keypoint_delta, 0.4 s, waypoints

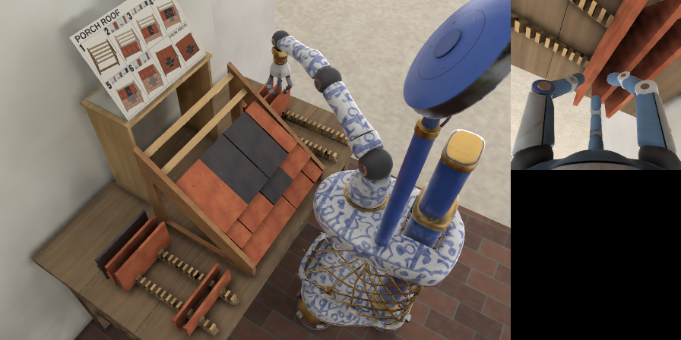R 89 1289 1512, 0 100 0, -84 0 54, 40, tips 0 -28 147, 24 14 147, -24 14 147. Base. Camera 2173, -1 78 63, 100 1 0

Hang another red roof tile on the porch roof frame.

R500504499497501505504501500t500501500i499499500m501499500
